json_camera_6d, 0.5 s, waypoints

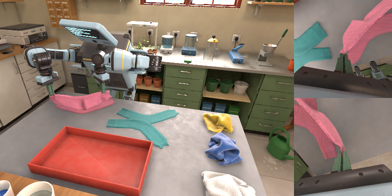R -566 -28 1072, -2 87 49, -38 44 -81, 3. L -270 -44 1110, -1 87 50, -67 -38 64, 2. Base. Camera 1476, 2 -86 -50
{"right": {"position": [-0.566, -0.028, 1.072], "rotation": [0.923, 0.207, -0.323, -0.383, 0.443, -0.811], "gripper": 0.003}, "left": {"position": [-0.270, -0.044, 1.110], "rotation": [-0.745, 0.323, -0.583, -0.667, -0.376, 0.644], "gripper": 0.002}, "base": [0.000, 0.000, 0.000]}

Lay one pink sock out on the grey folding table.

{"right": {"position": [-0.579, 0.006, 1.185], "rotation": [0.943, 0.176, -0.283, -0.318, 0.223, -0.921], "gripper": 0.000}, "left": {"position": [-0.284, -0.011, 1.221], "rotation": [-0.799, 0.284, -0.530, -0.587, -0.177, 0.790], "gripper": 0.000}, "base": [0.000, 0.000, 0.000]}
